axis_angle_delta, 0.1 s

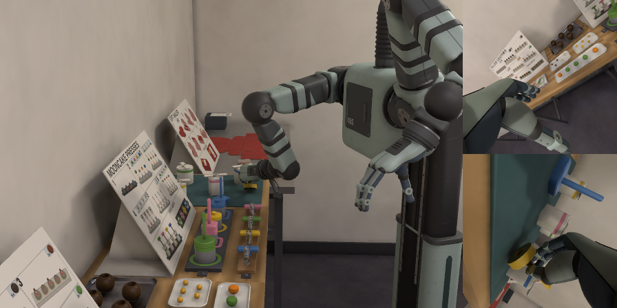R 303 -424 35, -29 -84 -45, 95 -32 0, 3, tips 13 31 105, 21 47 106, 5 47 105, -9 36 47. L 307 471 273, 0 0 -100, -100 0 0, 81, tips 13 10 103, 18 -89 104, 3 -89 105, -11 -90 102. Base. Camera 805 1329 625, -23 -94 -26, -97 25 -2

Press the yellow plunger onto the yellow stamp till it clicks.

right position: 0.0 0.0 -0.3; rotation: 0.97 -0.19 0.15 0.1; gripper: 0.0; thumb: 0.0 0.4 -0.1; index: -0.1 -0.2 0.0; middle: 0.0 -0.1 0.0; ring: 0.0 0.0 0.0
left position: 0.0 0.0 0.0
base: 0.0 0.0 0.0
